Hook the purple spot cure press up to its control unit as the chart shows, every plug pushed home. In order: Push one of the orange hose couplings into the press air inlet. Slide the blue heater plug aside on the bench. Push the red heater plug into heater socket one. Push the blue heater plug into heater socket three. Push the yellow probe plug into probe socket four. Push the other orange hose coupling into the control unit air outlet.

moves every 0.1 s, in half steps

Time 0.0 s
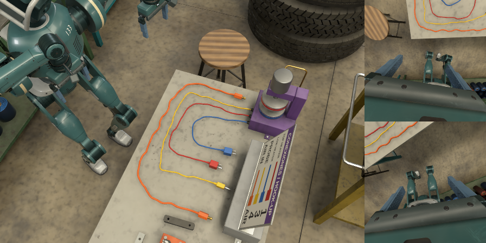C559 R396728422500600499440499420110e335687380 L466721487500600500440500420110e443681557

hold
B503500501
B512499504
B524497507
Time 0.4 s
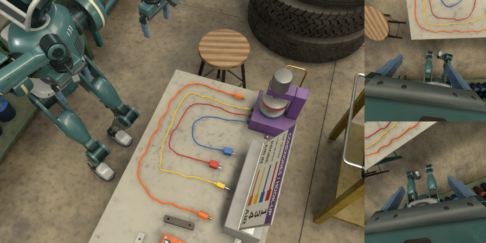C559 R398728421500600499441499419110e337687379 L468721486500600500440500420110e444681556

B536496511
B546495514
B554494516
B560494518
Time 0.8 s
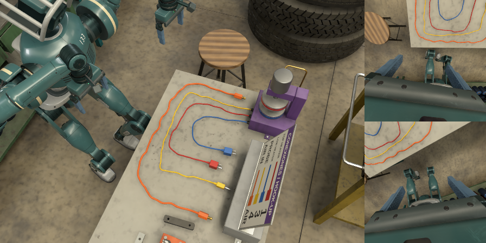C559 R414728411500600499444499417110e356687366 L482721478500600500443500418110e455681547

B563494519
B564494520
B563494519
B559494518
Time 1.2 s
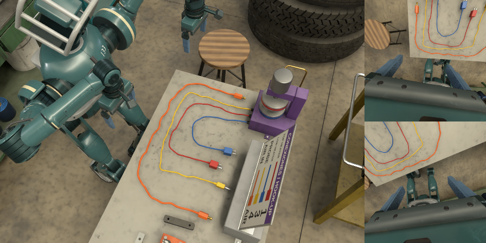C559 R444728394500600499450499414110e384687348 L507721466500600500449500414110e473681535

B552495516
B544495514
B535496511
B524497507
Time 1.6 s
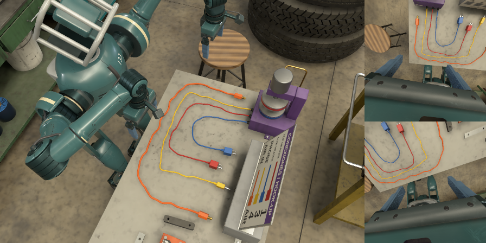C559 R461728385500600499453499412110e405687336 L521722460500600500452500412110e486681527

B512499503
hold
hold
hold
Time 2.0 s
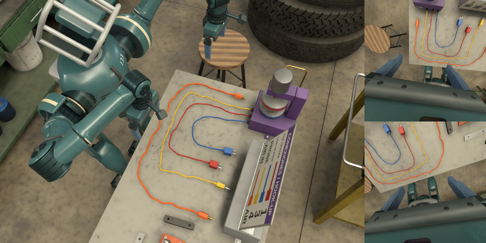C559 R462728385500600499453499412110e409687334 L522721460500600500453500412110e488681525

hold
hold
hold
L500504500500500500460
L504522501498500496460
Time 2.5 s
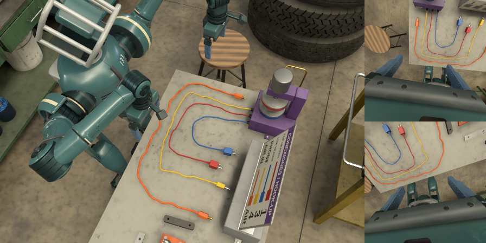C559 R462728385500600499453499412110e409687334 L522722459500600500453500412108e488681525

L509544504497498491460
L516568506493496486460
L518586505491496482461
L520594506492496480500
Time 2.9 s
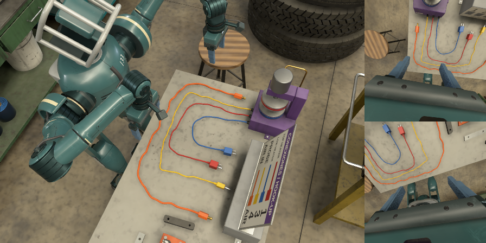C559 R462728385500600499453499412110e409687334 L525736460510599495455500411072e489686532

L520596506492496480500
L520596506490496479500
L520596506490496479500e510546531
L520598506490496479500
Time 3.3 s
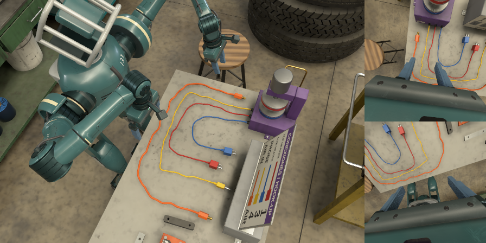C559 R462728385500600499453499412110e409687334 L529757462525596489457501410051e491694538

L520598506490496479500
L519594508492496480500
L521594509492496480500
L525594509490496479500e521550509
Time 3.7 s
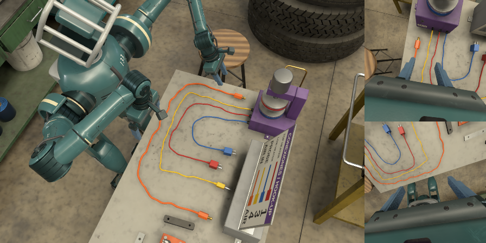C559 R462728385500600499453499412110e409687334 L533775463538591484460501408051e494703541

L527592513490496479500
L533586519493498486500
L538576523497500493500
L534556521
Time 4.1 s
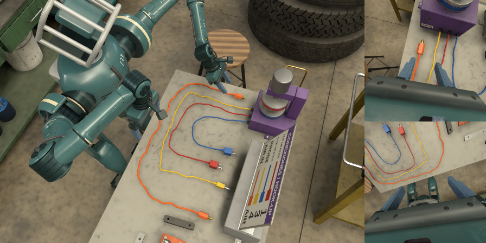C559 R462728385500600499453499412110e409687334 L540797467548585479461499408051e498713542

L525536517
L515516510
hold
hold
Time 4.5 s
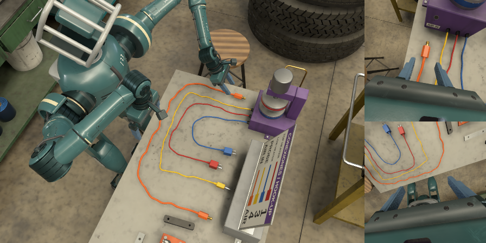C559 R462728385500600499453499412110e409687334 L543802469549585479461500408051e499715541

hold
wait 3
L513512494500500500492
L529524488500502500500
L539534485498504499500
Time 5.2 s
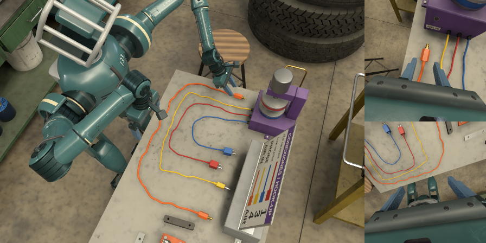C559 R462728385500600499453499412110e409687334 L548805467548585479461500408043e502714538

L542536485e529494452
L532534488e528494451
L520526492500502500460e519498465
L511516495500500500460e511498481
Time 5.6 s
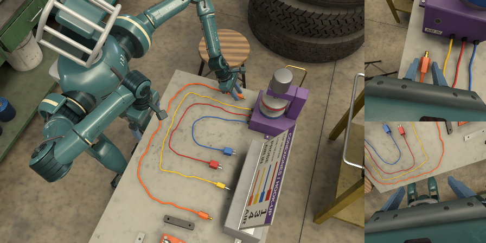C559 R462728385500600499453499412110e409687334 L554812465548585478459499409029e507714529

L504506498500500500466
hold
hold
L501484498500498500500
